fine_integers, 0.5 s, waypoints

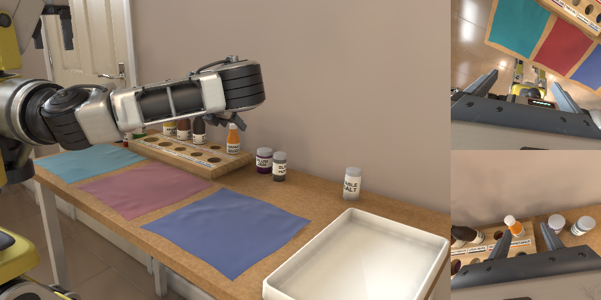R 546 -274 142, 76 -13 -64, -17 -99 0, 60. L 260 102 376, 0 0 -100, 0 -100 0, 110. Base. Camera -367 -769 426, 82 47 -33, 50 -87 0
54604,-27366,14224,27709,-2334,13026,6018,25984,10244,37556,31397,19,-4,11000,0,0,0

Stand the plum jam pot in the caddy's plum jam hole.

53036,-32865,11489,26347,-5636,12326,6018,25991,10249,37542,31397,20,-3,11000,-10,0,1
